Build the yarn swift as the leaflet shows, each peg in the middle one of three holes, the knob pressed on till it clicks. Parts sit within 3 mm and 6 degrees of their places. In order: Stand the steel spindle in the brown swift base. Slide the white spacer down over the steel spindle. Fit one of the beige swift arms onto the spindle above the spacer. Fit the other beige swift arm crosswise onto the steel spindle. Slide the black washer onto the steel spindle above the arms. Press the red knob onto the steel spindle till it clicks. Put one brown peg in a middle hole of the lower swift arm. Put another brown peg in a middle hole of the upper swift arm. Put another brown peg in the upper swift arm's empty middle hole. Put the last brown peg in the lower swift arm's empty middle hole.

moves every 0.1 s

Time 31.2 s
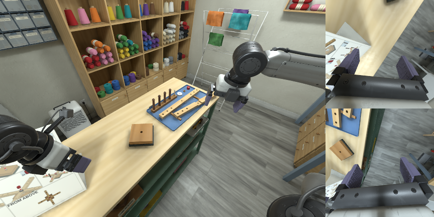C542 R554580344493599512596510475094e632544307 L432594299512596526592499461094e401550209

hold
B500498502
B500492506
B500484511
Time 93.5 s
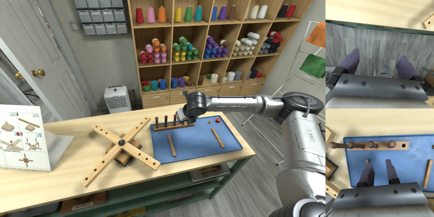C542 R528624364485592537595503531031e614576329 L373595254498596528599499512094e390555161

R550507517497510499500
R550508516496509498500e527502478
R549510516497509498500e524503478
R549511516497509499500e521503479 Le500501500
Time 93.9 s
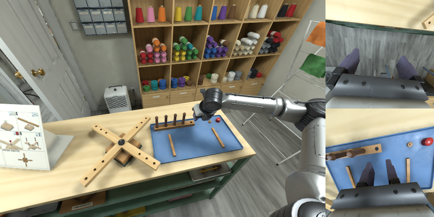C542 R550627371492594534599502517031e626575319 L373594254498596528599499512094e390555161

R549511517497508499500e519501480
R548512517498507499500e515500483
R548514516498507499500e513501484
R546515515498507499500
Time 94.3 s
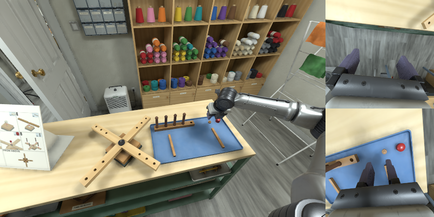C542 R572633378497595531600501505031e634576311 L373594254497596528599499512094e390555161

R540515514498505499500
R533514513499504499500
R519512509
R506511505
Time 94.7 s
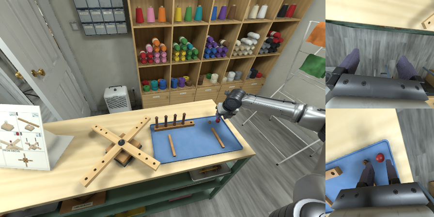C542 R586639383500596529600500499031e636576308 L373594254498596528599499512094e390555161

R500508503
R499504501
hold
hold
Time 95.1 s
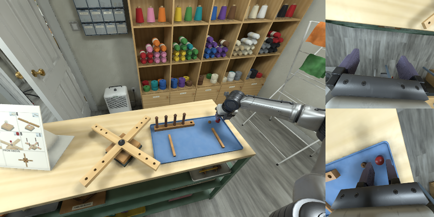C542 R586641384500596529600500499031e635576309 L373594254497596528599499512094e390555161

hold
R500508504
R500516507
R500517506
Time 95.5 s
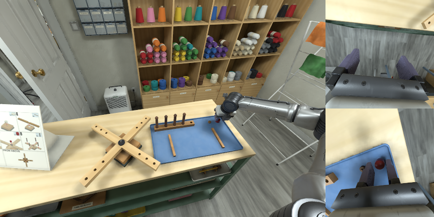C542 R586646386500596529600500499031e634576311 L373594254497596528599499512094e390555161

R500513504
R500508502
R500504501
hold
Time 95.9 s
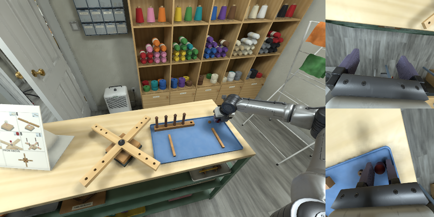C542 R586649387500596529600500499031e632576313 L373594254497596528599499512094e390555161

hold
R500500500
hold
R500500500500500500468
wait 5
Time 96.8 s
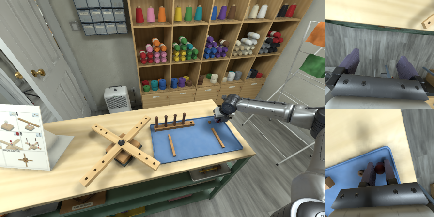C542 R586649387500596529600500499024e632576313 L373594254497596528599499512094e390555161

hold
hold
R499489500
R497478499
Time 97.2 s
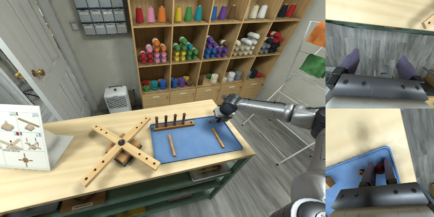C542 R586647387500596529600500499024e633576312 L373594254497596528599499512094e390555161

R488473495499498499500
R476473490499496499500e499503499
R464475486500495500500
R457479484500494500500
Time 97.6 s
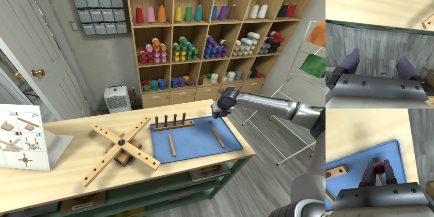C542 R576635383499596529600500504024e633576312 L373594254497596528599499512094e390555161

R453483483500494500500
R452486482500493501500
R452488481500493501500
R452490481499492500500
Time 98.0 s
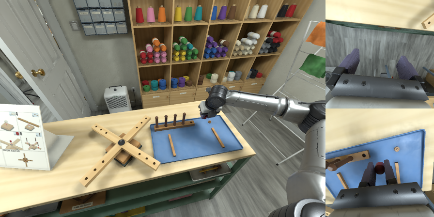C542 R558629376496596529599500513024e626576319 L373594254497596528599499512094e390555161

R451491481499492500500
R451491481500492500500
R451493481500492500500
R451494481500491500500e468498523
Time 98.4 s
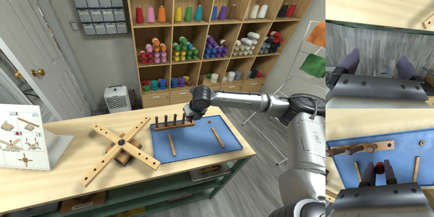C542 R533625367493596528596500526024e614576329 L373594254497596528599499512094e390555161

R451494481500491500500e466495521 Le500499500
R451494481500491500500
R451495481500491500500
R451496481500492500500
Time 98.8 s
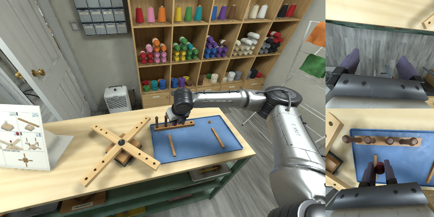C542 R515623359490596527593499538024e598574338 L373594254497596528599499512094e390555161

R450496481500492501500
R451496480500491501500
R452497480499492500500e454495510
R451498481499493500500
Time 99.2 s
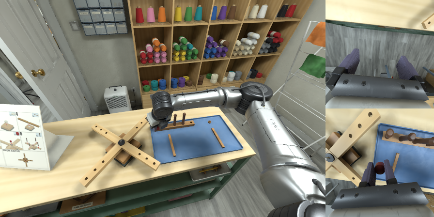C542 R493621351486596525587500550024e578573344 L373594254497596528599499512094e390555161

R450498482500493500500
R451499480500493500500
R451500480500493501500
R452502481500494501500
